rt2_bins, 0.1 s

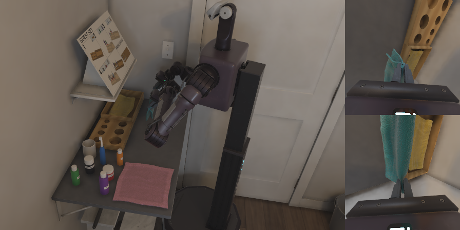R 479 -202 144, 60 4 -80, 74 36 57, 7. L 412 2 144, 62 -1 -79, 73 39 56, 7. Base. Camera -250 1378 1160, 29 -77 -57, -91 -40 7

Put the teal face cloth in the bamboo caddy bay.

0 127 128 128 128 128 128 245 127 129 128 128 128 128 244 129 125 126
